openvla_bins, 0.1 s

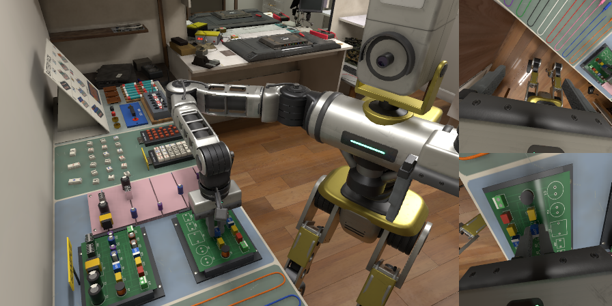R -32 183 789, 0 82 57, -91 23 -33, 14. L 264 100 404, 0 82 57, -75 -38 54, 110. Base. Camera 639, 0 -82 -57

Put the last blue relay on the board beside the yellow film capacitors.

128 129 129 128 128 128 0 128 128 128 128 128 128 255 128 128 128
